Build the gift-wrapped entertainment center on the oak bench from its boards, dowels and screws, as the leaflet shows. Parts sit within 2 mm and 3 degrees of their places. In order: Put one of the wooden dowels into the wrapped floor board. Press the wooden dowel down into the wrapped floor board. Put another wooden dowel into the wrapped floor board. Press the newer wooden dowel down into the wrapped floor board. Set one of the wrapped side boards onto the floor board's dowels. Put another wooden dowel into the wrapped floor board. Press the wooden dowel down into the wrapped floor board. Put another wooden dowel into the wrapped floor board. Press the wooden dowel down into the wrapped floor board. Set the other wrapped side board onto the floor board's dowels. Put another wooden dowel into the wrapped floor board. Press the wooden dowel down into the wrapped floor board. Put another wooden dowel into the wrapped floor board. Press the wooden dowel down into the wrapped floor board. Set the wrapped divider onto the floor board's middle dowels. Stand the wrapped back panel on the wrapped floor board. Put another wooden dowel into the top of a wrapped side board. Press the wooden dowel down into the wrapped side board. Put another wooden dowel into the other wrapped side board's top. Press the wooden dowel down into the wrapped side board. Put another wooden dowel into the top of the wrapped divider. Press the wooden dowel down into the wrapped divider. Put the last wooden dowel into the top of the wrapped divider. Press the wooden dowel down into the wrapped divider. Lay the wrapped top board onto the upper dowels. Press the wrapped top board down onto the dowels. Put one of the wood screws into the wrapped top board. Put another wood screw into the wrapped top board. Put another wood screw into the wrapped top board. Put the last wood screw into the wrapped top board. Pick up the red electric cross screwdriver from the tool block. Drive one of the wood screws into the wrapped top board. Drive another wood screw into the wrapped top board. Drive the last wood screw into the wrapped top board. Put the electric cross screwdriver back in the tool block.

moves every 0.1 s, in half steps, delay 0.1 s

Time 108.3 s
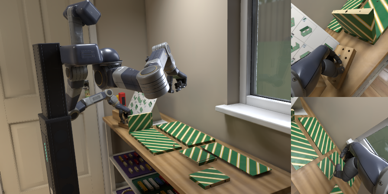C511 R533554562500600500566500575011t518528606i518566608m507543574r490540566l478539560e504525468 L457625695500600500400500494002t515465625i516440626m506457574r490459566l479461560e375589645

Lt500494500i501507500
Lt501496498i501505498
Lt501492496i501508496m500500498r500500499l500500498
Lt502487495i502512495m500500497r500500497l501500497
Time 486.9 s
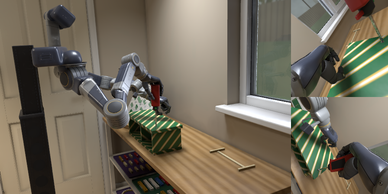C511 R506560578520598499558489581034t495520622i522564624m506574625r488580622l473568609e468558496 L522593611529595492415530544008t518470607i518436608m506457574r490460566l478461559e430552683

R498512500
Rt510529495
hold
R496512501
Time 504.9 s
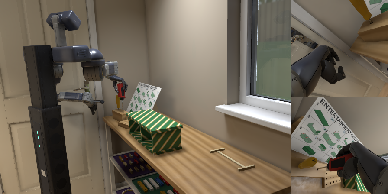C511 R448578743517597481597488521035t500520623i522566625m506574626r489579622l472567610e442528673 L393616740487592536488535407008t518470607i518436608m506457574r490460566l478461559e320577713

Rt504524495i499490497m500490497r500499500
Rt503526494i499489497m500489497r500498500
R499496496500498500500t502531491i499486496m500488496r500497500
R499498494499488502500
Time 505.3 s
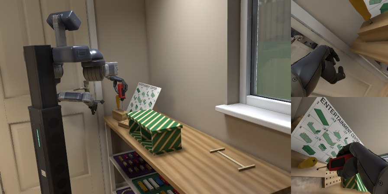C511 R448579743516597481597488521035t500520623i522567624m506574626r489579622l472567610e442528673 L393616740487592536488535407008t518470607i518436608m506457574r490460566l478461559e320577713

R500500492497480505500t505529492i499488496l499501500
R502500491499486504500t506527494i499490497m499489497
Rt507526494i499491497
Rt507525495r500497500l502499500
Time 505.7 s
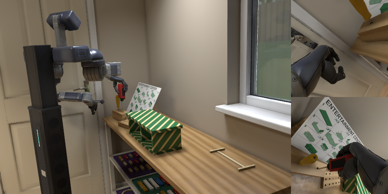C511 R448579742516597481595490531034t497520622i523565624m506574626r489580622l471568610e448528672 L393616740487592536488535407008t518470607i518436608m506457574r490460566l478461559e320577713

Rt508524495i499492498m499490497
Rt507523496r500498500
Rt507523496l498500500
hold
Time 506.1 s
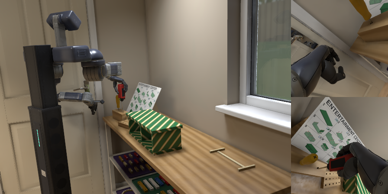C511 R448579742516597481595490531035t499520622i523566625m506574626r489579622l473567610e448528672 L393616740487592536488535407008t518470607i518436608m506457574r490460566l478461559e320577713

Rl500500499
hold
hold
Rt506522496i499492498
hold
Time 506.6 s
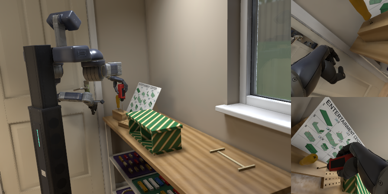C511 R448579742516597481595490531035t499520623i523566625m506574626r489579622l472567609e448528672 L393616740487592536488535407008t518470607i518436608m506457574r490460566l478461559e320577713

hold
R500502498500506500500m500491498
R500506500500510498500
R500508498
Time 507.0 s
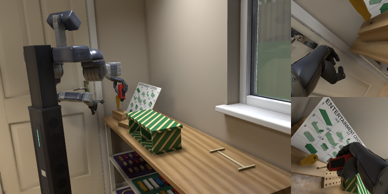C511 R448580742515597481596490528035t500520623i523566625m506574626r489579622l472567609e447529672 L393616740487592536488535407008t518470607i518436608m506457574r490460566l478461559e320577713

R499510496
R501512496
R501510496t506521496m499491497
R501504496
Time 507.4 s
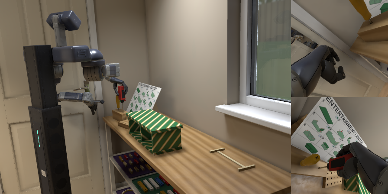C511 R448583742516597481596489526035t500520623i523567625m506574626r489579622l472567609e444530672 L393616740487592536488535407008t518470607i518436608m506457574r490460566l478461559e320577713

hold
Rt505523495i499490497m500490497r500498500
Rt504525494m500489497r500497499
Rt504526494i498489497l500499500
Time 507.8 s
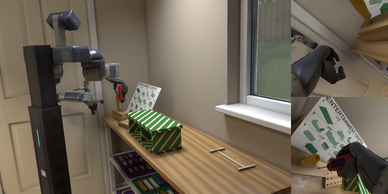C511 R448583742516597481596489526035t499520623i523566625m506574626r489579622l472567609e444530672 L393616740487592536488535407008t518470607i518436608m506457574r490460566l478461559e320577713

R499502496500498502500
R497500497r500498500
R499498496502498501500
R499498496t506524495
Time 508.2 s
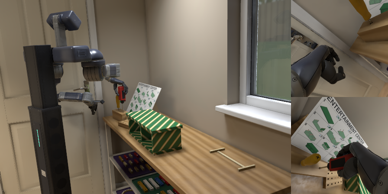C511 R448584743516597481596490527035t498521622i522566625m506574626r489580622l472566609e445531672 L393616740487592536488535407008t518470607i518436608m506457574r490460566l478461559e320577713

R499502496
R499504496
R499502496
hold
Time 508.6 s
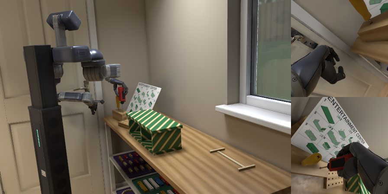C511 R448585742516597482596490528035t499520622i522566625m506574626r489580622l472566609e446531672 L393616740487592536488535407008t518470607i518436608m506457574r490460566l478461559e320577713

Rt506523495i499490497m499490497
hold
R499500496
R500510498500502502500t506525495i499489497m500489497
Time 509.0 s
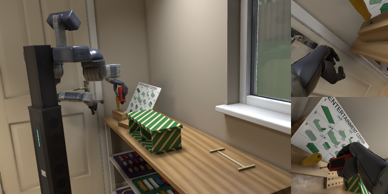C511 R448585742516597482596490528035t499520622i522567625m506574626r489579622l472566609e446531672 L393616740487592536488535407008t518470607i518436608m506457574r490460566l478461559e320577713

R500520498500504502500
R499528496500504500500
R499528496
R499526496t506523495i499490497m499490497
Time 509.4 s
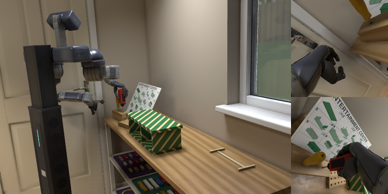C511 R448590743515597482596490525035t499520623i522567625m506574626r489579622l472566609e444534672 L393616740487592536488535407008t518470607i518436608m506457574r490460566l478461559e320577713

R499520496
R501514496
R501510496
R499506496
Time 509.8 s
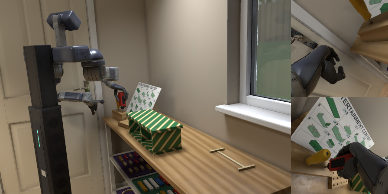C511 R448595743515597482596490526035t500520623i522567625m505575626r489579622l472566609e443537672 L393616740487592536488535407008t518470607i518436608m506457574r490460566l478461559e320577713

R500502498
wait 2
R499500496t504517497i500493498m500492498r500499500
Rt501506499i500497499m500497499
Rt500499500i500501500m500501500r500501500l500501500
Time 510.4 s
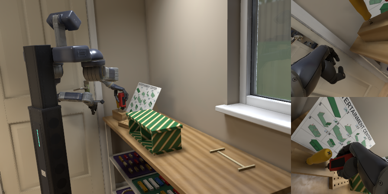C511 R448596743515597482596490526036t499520623i522567625m505575626r489579622l472566609e442537672 L393616740487592536488535407008t518470607i518436608m506457574r490460566l478461559e320577713

Rt500498500i500502500m500502500r500502500l500502500
Rt500497500i500503500m500503500r500504500l500504500
R501498496t500496500i500504500m500504500r500505500l500505500
Rt507490501i499514501m500511500r500511500l500518501
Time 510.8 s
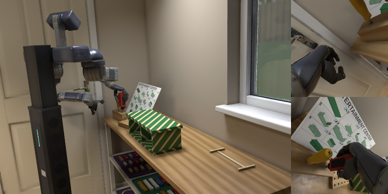C511 R447596743515597482596490526042t499517622i522570625m505578626r489582622l472569609e442537672 L393616740487592536488535407008t518470607i518436608m506457574r490460566l478461559e320577713

Rt511488501i499518500m499512499r499513500l500518501
Rt512491501i499514500m499507499r499508500l501513500
Rt508496501r499501500
Rt505499501r500496500l501502499
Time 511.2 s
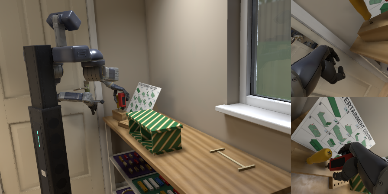C511 R447596743515597482596490526067t511505624i521587625m505589625r488594622l472587610e442537672 L393616740487592536488535407008t518470607i518436608m506457574r490460566l478461559e320577713

Rr500495500l500503499
Rt502500500l500502500
Rl500500501
Rl500501500
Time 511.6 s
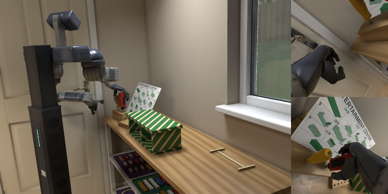C511 R448596743515597482596490526068t514505624i521588625m504588625r488589622l473590609e442537672 L393616740487592536488535407008t518470607i518436608m506457574r490460566l478461559e320577713

hold
hold
R499484496
R501466496e508478500
R501444498e510466500
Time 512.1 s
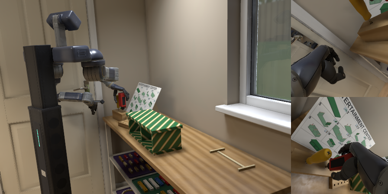C511 R447595743515597482596490526068t515505624i521588625m504588625r488589622l472591609e442537672 L393616740487592536488535407008t518470607i518436608m506457574r490460566l478461559e320577713

R501428496e507462504
R499422496
R496422491
R478436468
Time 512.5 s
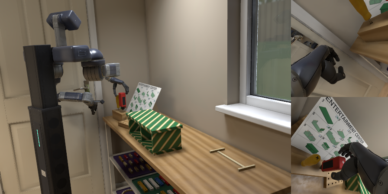C511 R448581743515597482596490526068t515505624i521588625m504588625r488589622l472591609e445529672 L393616740487592536488535407008t518470607i518436608m506457574r490460566l478461559e320577713

R462454445
R452462435e529484493
R447464434500500500500e519448491
R441472434e504424493
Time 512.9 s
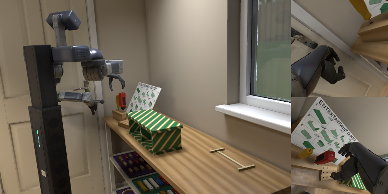C511 R440569733515597482596490526068t515505624i521588625m504588625r488589622l472591609e451524671 L393616740487592536488535407008t518470607i518436608m506457574r490460566l478461559e320576713

R444482437e490426494
R464490459e489454496
hold
hold
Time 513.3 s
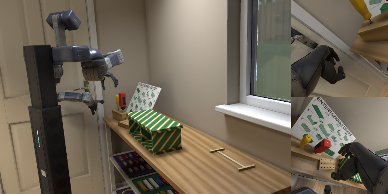C511 R430565722516597483596489526068t515505624i521588625m504588625r488589622l472591609e451510669 L393616740487592536488535407008t518470607i518436608m506457574r490460566l478461559e320577713

hold
hold
hold
hold
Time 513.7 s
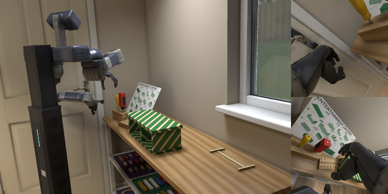C511 R430565722515597482596490526068t515505624i521588625m504588625r488589622l472591609e451510669 L393616740487592536488535407008t518470607i518436608m506457574r490460566l478461559e320577713

R497500497
hold
hold
R501498498
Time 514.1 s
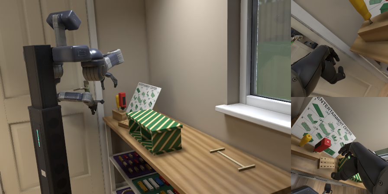C511 R429565722515597482596490526068t515505624i521588625m504588625r488589622l472591609e451510670 L393616740487592536488535407008t518470607i518436608m506457574r490460566l478461559e320577713

hold
hold
hold
hold
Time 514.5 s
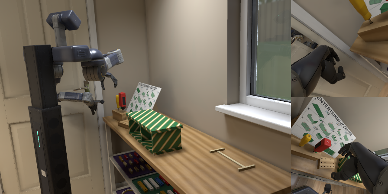C511 R429565722515597482596490526068t515505624i521588625m504588625r488589622l472591609e451510670 L393616740487592536488535407008t518470607i518436608m506457574r490460566l478461559e320577713

hold
hold
hold
hold
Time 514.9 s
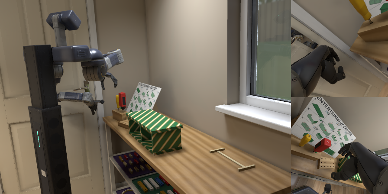C511 R429565722515597482596490526068t515505624i521588625m504588625r488589622l472591609e451510670 L393616740487592536488535407008t518470607i518436608m506457574r490460566l478461559e320577713

done
